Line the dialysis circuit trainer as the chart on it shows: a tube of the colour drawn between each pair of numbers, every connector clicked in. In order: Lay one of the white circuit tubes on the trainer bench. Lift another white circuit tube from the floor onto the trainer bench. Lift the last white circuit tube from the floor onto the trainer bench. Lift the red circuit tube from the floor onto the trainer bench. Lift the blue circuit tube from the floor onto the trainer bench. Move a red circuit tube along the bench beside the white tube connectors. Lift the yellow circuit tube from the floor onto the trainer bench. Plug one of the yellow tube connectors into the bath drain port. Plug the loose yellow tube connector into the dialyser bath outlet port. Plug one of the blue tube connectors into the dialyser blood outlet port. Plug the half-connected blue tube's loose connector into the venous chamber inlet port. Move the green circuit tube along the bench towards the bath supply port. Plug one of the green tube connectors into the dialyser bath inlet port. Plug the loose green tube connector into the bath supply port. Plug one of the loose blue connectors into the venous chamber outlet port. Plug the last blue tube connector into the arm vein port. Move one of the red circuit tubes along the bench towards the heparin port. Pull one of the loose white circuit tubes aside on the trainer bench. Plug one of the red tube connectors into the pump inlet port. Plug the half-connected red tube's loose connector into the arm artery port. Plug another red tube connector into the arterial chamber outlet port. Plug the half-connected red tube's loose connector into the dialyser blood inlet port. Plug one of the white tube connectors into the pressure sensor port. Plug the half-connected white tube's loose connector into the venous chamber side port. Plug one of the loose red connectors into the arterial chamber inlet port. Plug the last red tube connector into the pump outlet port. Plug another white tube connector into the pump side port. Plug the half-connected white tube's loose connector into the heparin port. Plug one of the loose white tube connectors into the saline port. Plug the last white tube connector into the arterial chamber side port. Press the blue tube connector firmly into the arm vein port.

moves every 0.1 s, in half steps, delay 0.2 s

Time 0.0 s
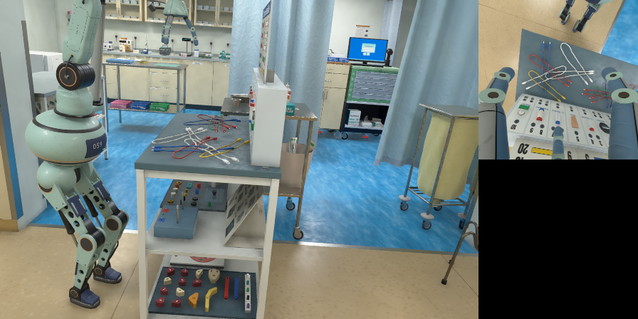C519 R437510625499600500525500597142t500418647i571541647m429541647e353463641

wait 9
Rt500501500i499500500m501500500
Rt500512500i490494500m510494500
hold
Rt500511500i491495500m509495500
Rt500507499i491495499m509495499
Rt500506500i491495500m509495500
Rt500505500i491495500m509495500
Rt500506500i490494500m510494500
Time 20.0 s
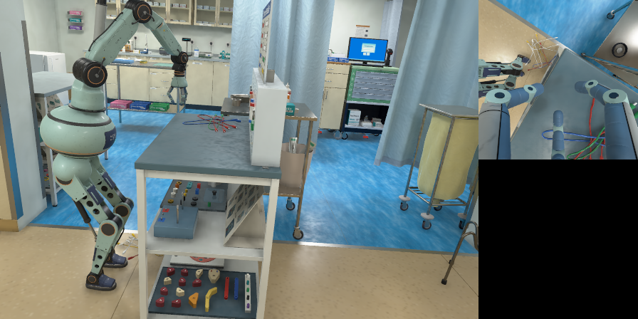C519 R419599770500600500600500500057t500465645i533519646m469518645e377481716

Rm498501501
Rt500498501
Rm499501501
hold
hold
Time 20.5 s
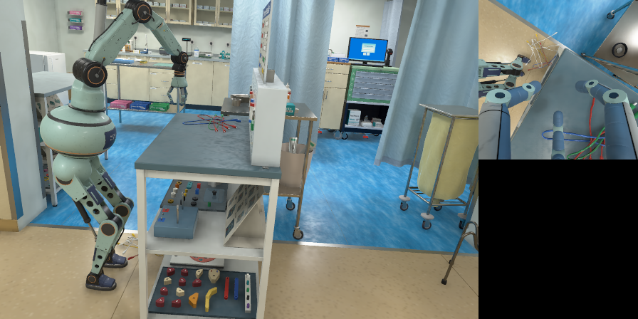C519 R419599770500600500600500500062t500461647i534519647m466519646e377481716

hold
hold
hold
hold
hold
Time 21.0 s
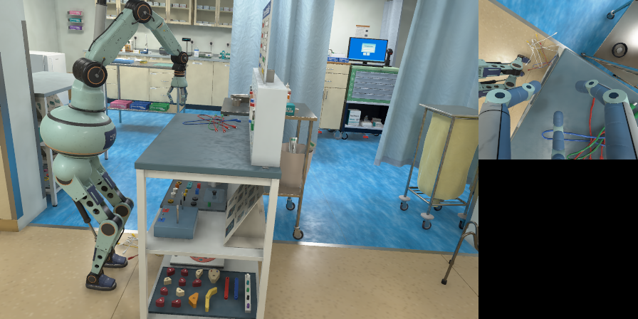C519 R419599770500600500600500500063t500460647i534519647m466520647e377481716

R501500498
R502500497
R505500496 B499500502
R506500495500502500500 B499501504
R507500493 B499501505
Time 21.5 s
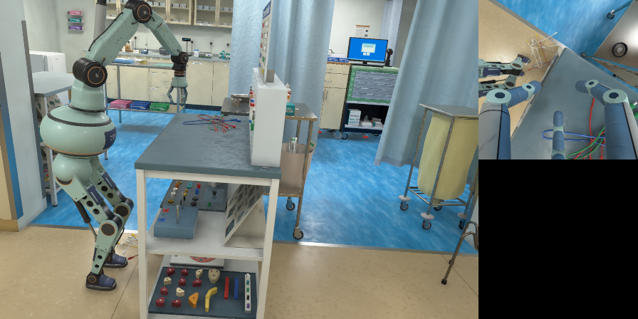C519 R419599770500600500600500500063t500460647i534519647m466520647e377481716

R510500493500502500500 B499501505
R513500489500502500500 B498501506
R514500488500504500500 B497501507
R514500488500504500500 B497502508
R518500486500504500500 B497502509
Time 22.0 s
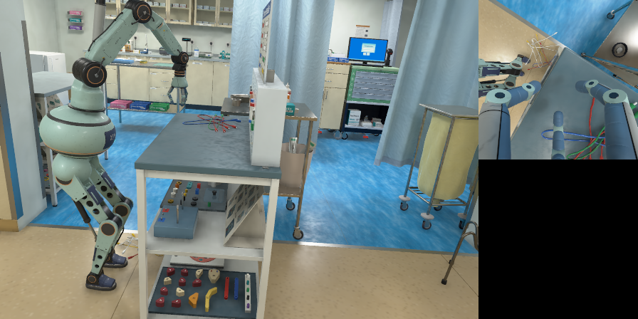C519 R419599770500600500600500500063t500460647i534519647m466520647e376481717

R522500483500504500500 B497502511
R523500482500504500500 B497502512
R522500479500506500500 B497503512
R525500479500506500500 B496503513
R528500478500506500500 B495503514
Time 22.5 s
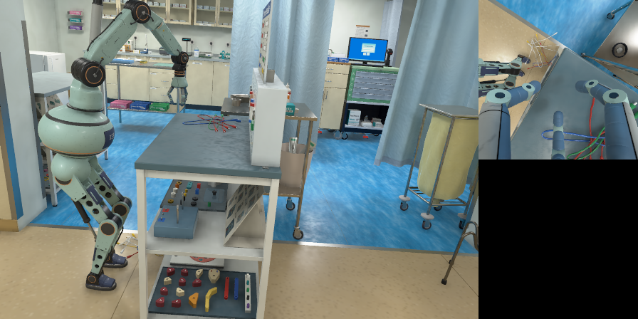C519 R419599769500600500600500500063t500460647i534519647m466520647e375482717

R529500474498506499500 B495503515
R530500472498506499500 B495503516
R531500473500506500500 B495503517
R532500472500508500500 B495503518
R535500468500508500500 B495504519
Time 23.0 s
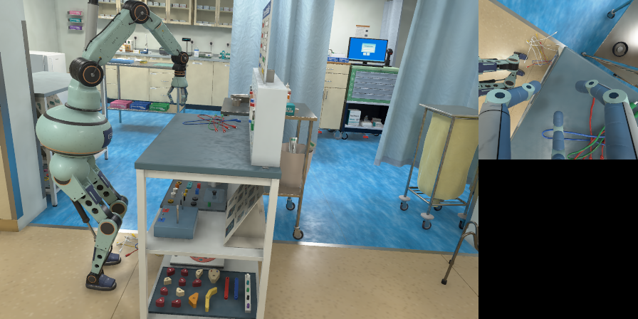C519 R419599769500600500600500500063t500460647i534519647m466520647e373482718

R536500469500508500500 B494504519
R538500468500508500500 B494504520
R537500465498508499500 B494504520
R540500465498508499500 B493504521
R540500465500508500500 B493504522
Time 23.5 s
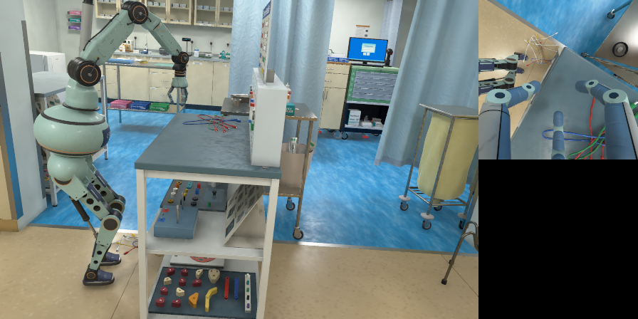C519 R419599769500600500600500499063t500460647i534519647m466520647e371483719

R541500463500510500500 B493504522
R544500462500510500500 B493505523
R544500462500510500500 B493505523
R544500462501510498500 B493505524
R546500459500510497500 B493505524
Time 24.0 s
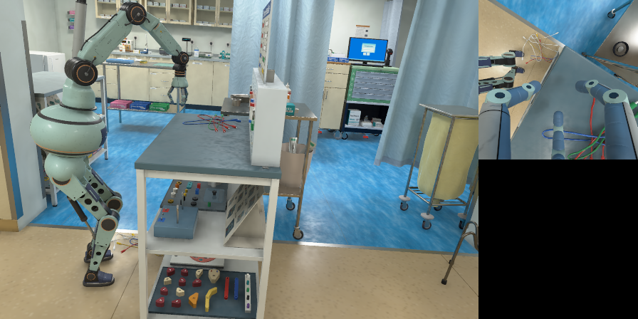C519 R419599769499600500600501499063t500460647i534519647m466520647e369485721

R545500458498510499500 B493505524
R545500458500510500500 B492505525
R546500459500510500500 B492504525
R547500458500510500500 B492505525
R545500458500510500500 B493505525
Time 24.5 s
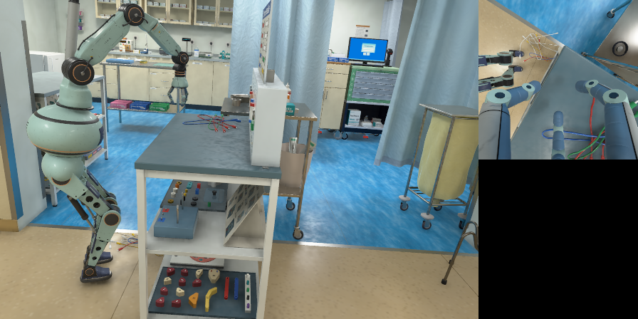C519 R420599769500600500600500499063t500460647i534519647m466520647e366486722

R547500458498510499500 B492505526
R546500459498510499500 B492505526
R547500458500510500500 B492505525
R547500458500510500500 B493505525
R547500458500510500500 B492505525
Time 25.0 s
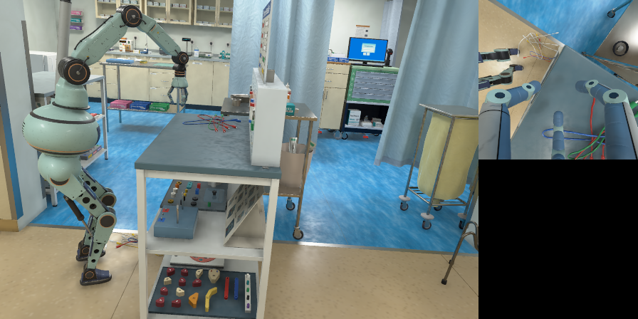C519 R419599769500600500600500499063t500460647i534519647m466520647e363488723

R546500459500510500500 B492505525
R545500458500510497500 B492505525
R545500458500510497500 B493505525
R545500461500510500500 B493505524
R545500461500510500500 B493504524
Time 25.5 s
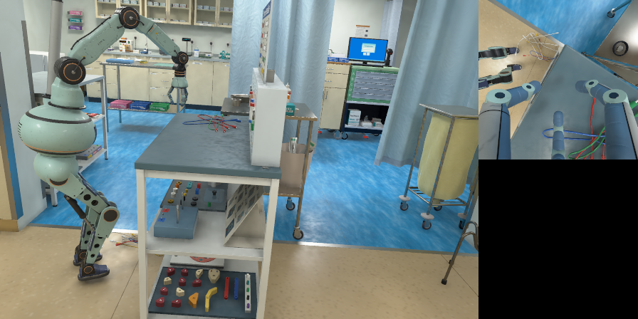C519 R419599768500600500600500499063t500460647i534519647m466520647e361490724

R542500461500510500500 B493504523
R543500460500510500500 B493505524
R541502463498510499500 B493505523
R542500466498508499500 B493504522
R541500463500508500500 B493504521
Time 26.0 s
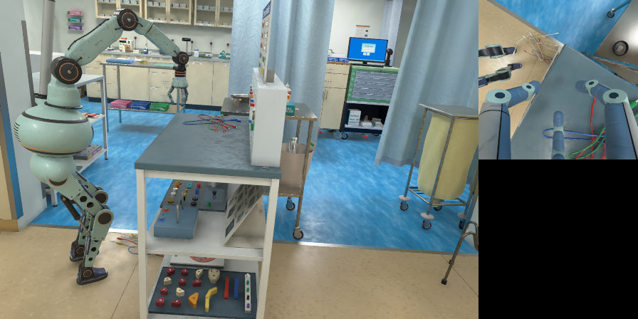C519 R420599768500600500600500498063t500460647i534519647m466520647e359492724

R540500465500508500500 B494504521
R537500465500510500500 B494504521
R535500468500508500500 B494504520
R535500468500508500500 B494504519
R534500470498508499500 B494504518
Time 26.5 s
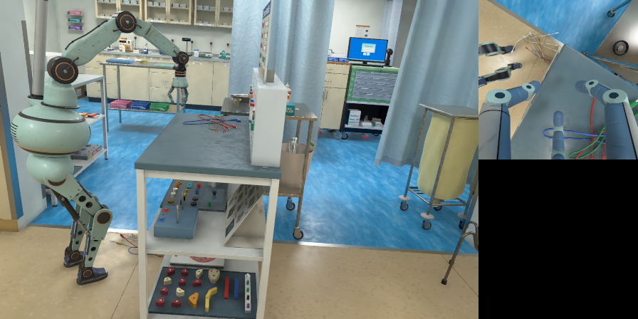C519 R420599768499600500600501498063t500460647i534519647m466520647e357495724

R532500472498506499500 B495503517
R531500473501506498500 B495503517
R530500475501506498500 B495503516
R529500474500506500500 B495503515
R525500476500506500500 B496503514
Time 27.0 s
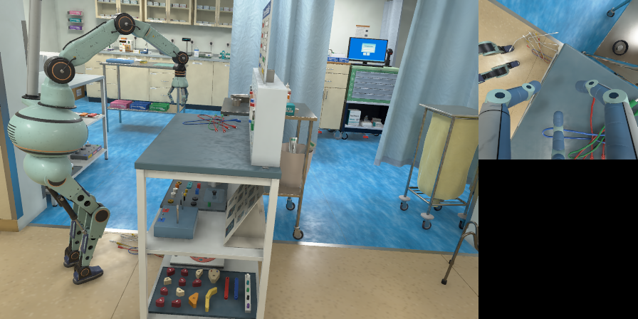C519 R420599768500600500600500499063t500460647i534519647m466520647e355497724

R525502479500506500500 B496503513
R524502480500506500500 B496503513
R521500481500504500500 B497502512
R517498483500504500500 B497502510
R519500484500504500500 B497502509
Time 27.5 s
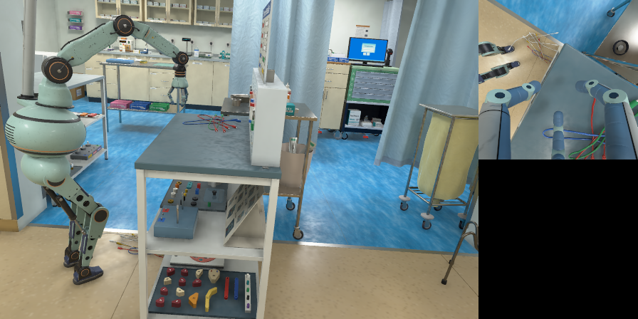C519 R420599768500600500600500499063t500460647i534519647m466520647e354500724

R515500486500504500500 B497502508
R513500489 B498501508
R513500489498502499500 B498501507
R511500491 B499501505
R507500493500502500500 B499501504
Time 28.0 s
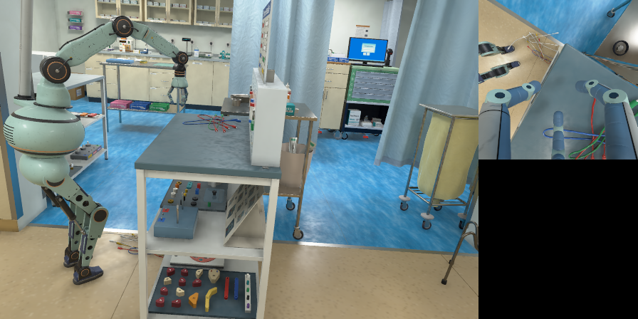C519 R420599768500600500600500499063t500460647i534519647m466520647e353501724

R505500496 B499501503
R504500498
hold
hold
hold
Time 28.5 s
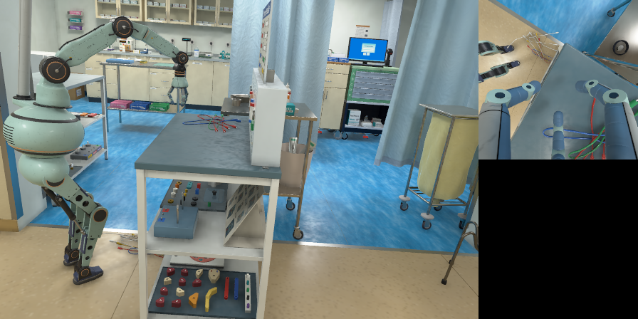C519 R420599767500600500600500499063t500460647i534519647m466520647e353501724

R490500500500496500500t500500495i498499492m502498492
R478498499500492500500t500505491i494497486m506496486
R467496498500484500500t500508487i494497487m506496487
R460498498500478500500t500510490i492496492m508496492
R455498498500474500500i491495498m509495498
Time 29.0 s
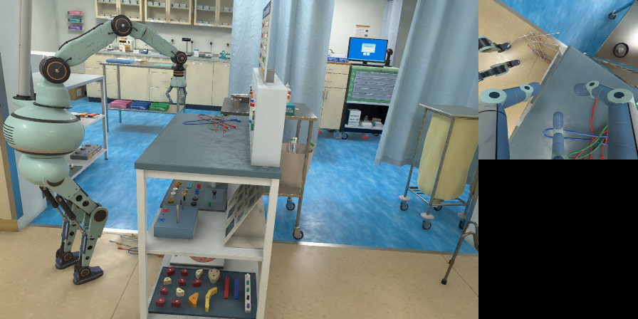C519 R416598767500600500600500505051t500465638i528516635m472516635e350498724

R450498499500468500500t500504498i489494499m511494499
R450498499500464500500t500503500i494496500m504497500
R454498499499464502500t500505500i496497500m505497500
R457498499499466502500t500506500i498498500
R457500499500466500500t500505500i498499500
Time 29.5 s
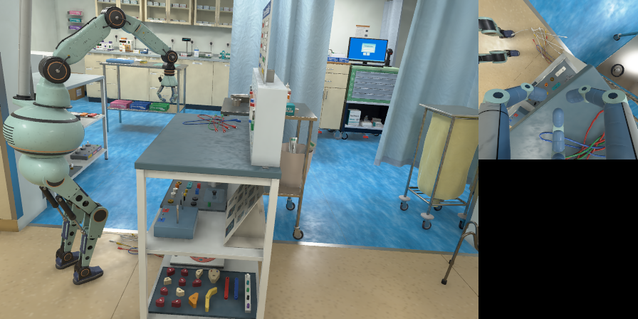C519 R403598767500600500594500534030t500474633i518510633m481511633e343490723

R458500497500464500500t500504500
R461502497499464502500t500500499
R461502499499464502500t500503498i494497497m506497497
R461502499500464500500t500503500i499500500m501500500
R460500498500464500500t500504498i495497497m505497497
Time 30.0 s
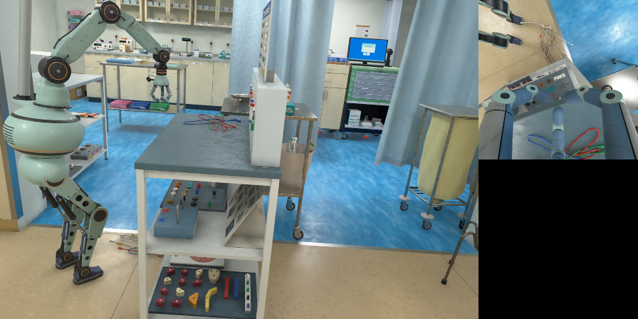C519 R392598766500600500577500563022t500479632i515509632m485509633e337485722

R461502497500464500500t500501501i503501501m497501501
R460502498500464500500
R460502498500466500500i503502502
R460502498499466502500
R458504497499464502500
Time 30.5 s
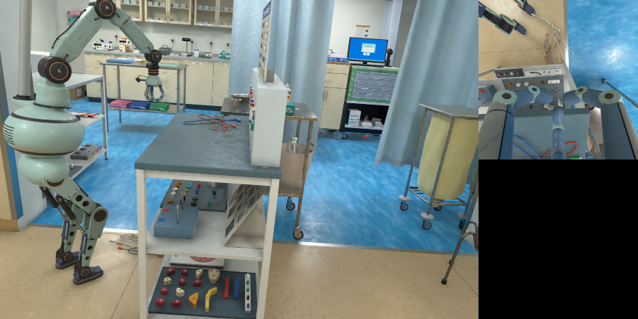C519 R381599766500600500552500585020t500482632i515509632m485508632e331480720

R458504497500464500500
R455504498500466500500
R451506497500464500500
R451506497500466500500
R453506496500470500500
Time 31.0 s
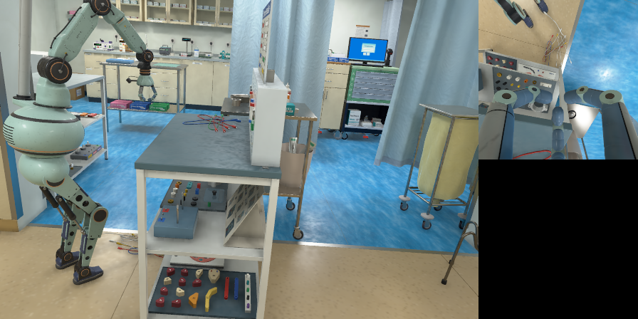C519 R369600765500600500521500598021t500482633i516509633m484509632e326476719

R457506499500476500500
R465504497499484502500
R474502499499488502500
R486502500
hold
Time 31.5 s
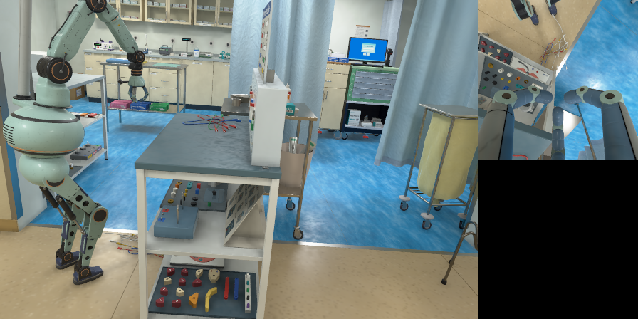C519 R358601764500600500500500600021t500482633i516509633m484509632e321474719

hold
hold
R501502498
R500510497e498510499
R498520499e497522498
R498528499e496532495
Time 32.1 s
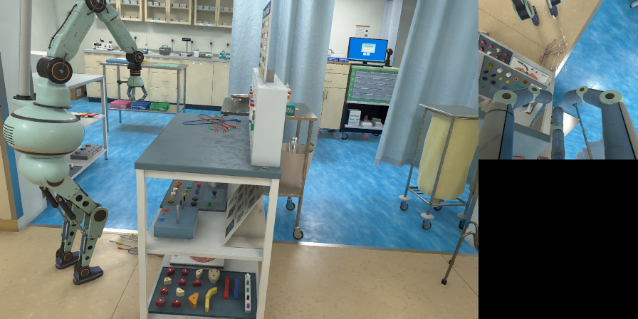C519 R358602764500600500500500600021t500482633i516509633m484509632e321475719

R498532499e496538495
R500542500e497544498
R500550500e502548501
R500550500e503548502
R502542501e500544500
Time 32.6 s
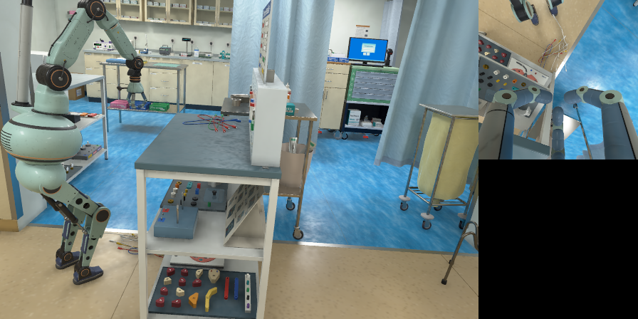C519 R358613763500600500500500600021t500482633i516509633m484509632e321486718

R502542501e500544500
R500542500e500542500
R500544500e502542501
R502538501e500540500
R502542501e502542501
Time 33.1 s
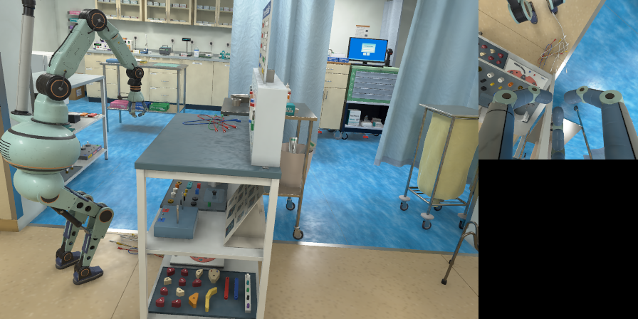C519 R358625764500600500500500600021t500482633i516509633m484509632e321497719

R500540500e500540500
R499544502e502542501
R500540503e502540501
R502542501e503540502
R500542500e502540501
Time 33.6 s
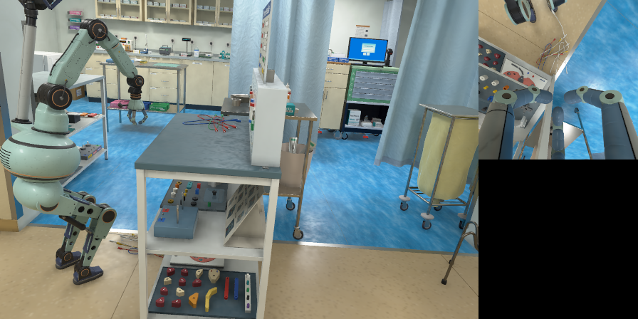C519 R358636764500600500500500600021t500482633i516509633m484509632e321509719

R500538500e500540500
R500540500e500540500
R500544500e502542501
R502542501e502542501
R502540501e500540500
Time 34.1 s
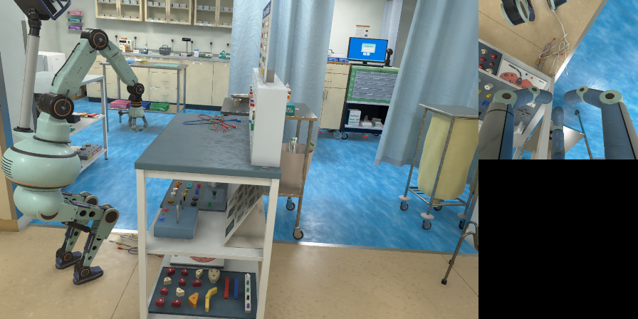C519 R358648764500600500500500600021t500482633i516509633m484509632e322520719

R500542500e500540500
R500544500e502540501
R500540500e500538500
R500536500e500536500
R498536499e502534501
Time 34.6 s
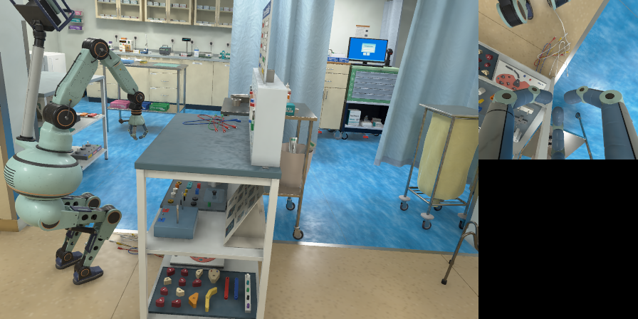C519 R358659764500600500500500600021t500482633i516509633m484509632e322531719

R500534500e502532501
R500528500e498528499
R500520500e498520499
R498510499
hold
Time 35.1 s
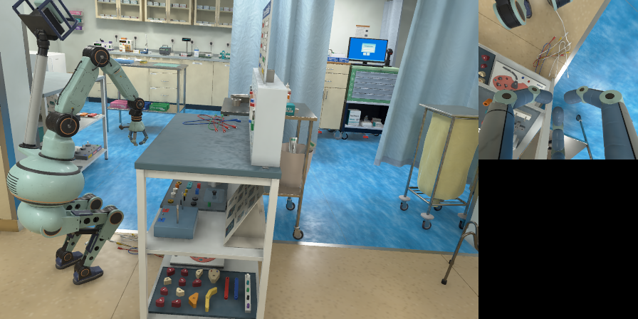C519 R358667764500600500500500600021t500482633i516509633m484509632e322538719

R500502500
hold
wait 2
B504501506
B513503520
B523505533
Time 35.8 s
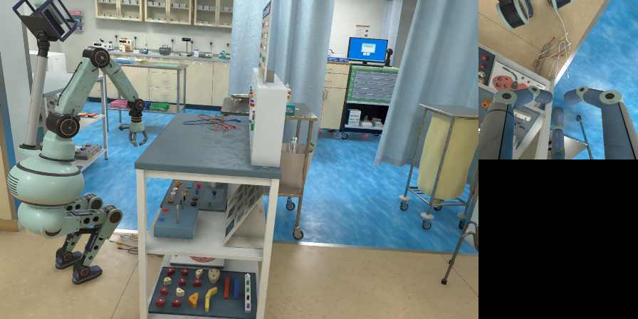C519 R358667764500600500500500600021t500482633i516509633m484509632e322539720

B525506536
B518504526
hold
hold
R500500497
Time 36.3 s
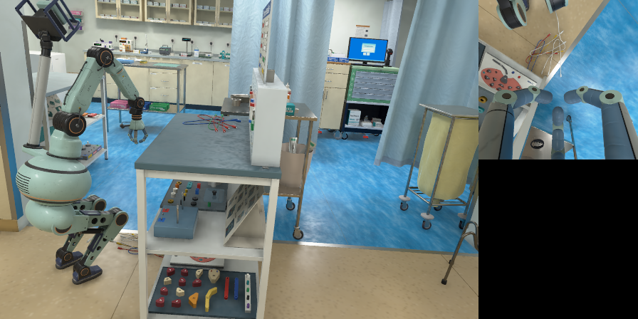C519 R354667780500600499490501599021t500482633i516509633m484509632e323539732

hold
hold
hold
R502512504
R506528509500498500500
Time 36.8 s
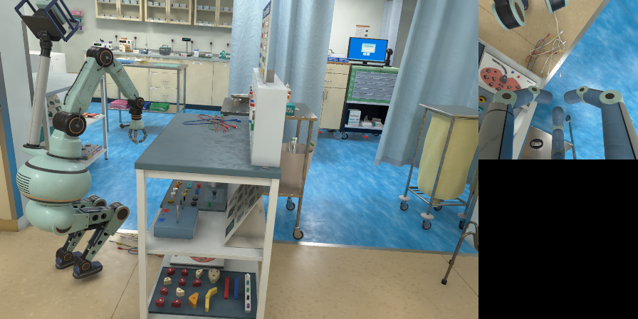C519 R354667778500600500490500600021t500482633i516509633m484509632e323539731

R510548514500496500500
R513566519500496500500
R515586523500494500500
R518598523500492500500
R517606522501492498500
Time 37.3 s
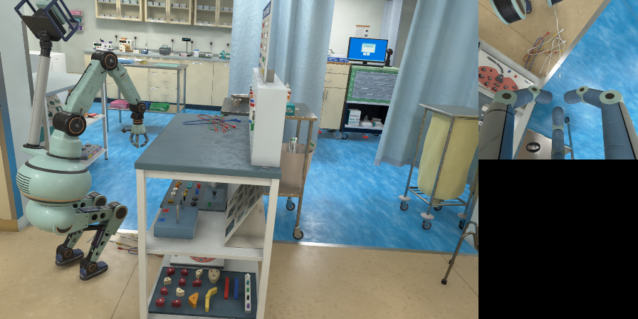C519 R356679782500600499487501599021t500482633i516509633m484509632e329548741

R514606518501494498500
R511608515503492500500
R511610513503492500500
R508608506501494498500
R506610502501494498500
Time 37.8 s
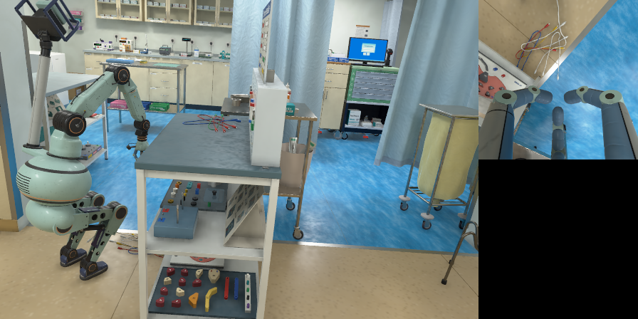C519 R360708787499600499480501598021t500482633i516509633m484509632e340570757

R504608501501492498500
R502610497501492498500
R499612492501494498500
R496610488501494498500
R494608484501492498500
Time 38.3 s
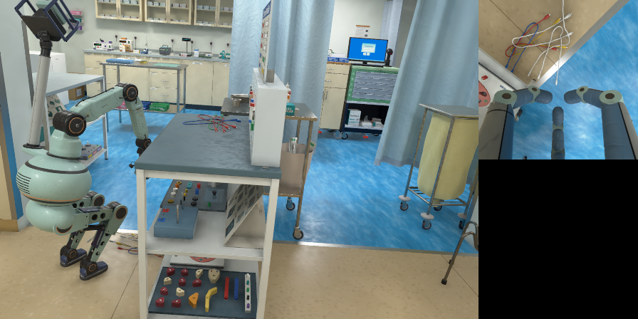C519 R361738787500600499474501597021t500482633i516509633m484509632e346595765

R493606483503492500500
R491608479503494500500
R489606475501494498500
R486606471501494498500
R485604470501494498500
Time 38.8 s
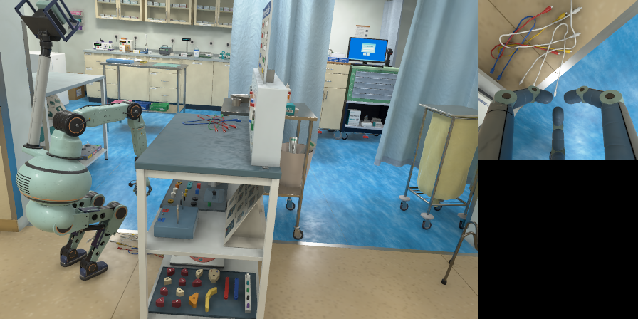C519 R360764783500600500468500595021t500482633i516509633m484509632e349617767

R482602463500492500500
R481600462500494500500
R481592462501494498500
R479584461501494498500
R481570464501496498500
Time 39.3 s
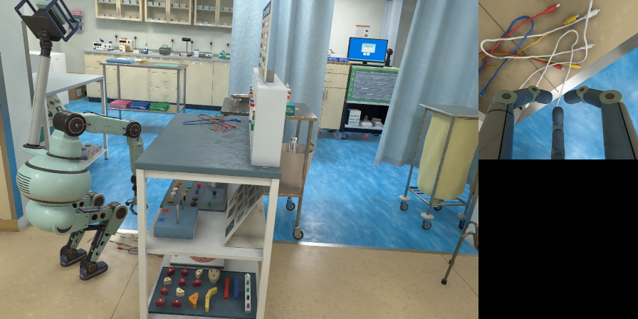C519 R355795773500600499462501593021t500482633i516509633m484509632e347649763

R484560467500496500500
R485552470
R487540476501498498500
R490530483
R492520487500498500500
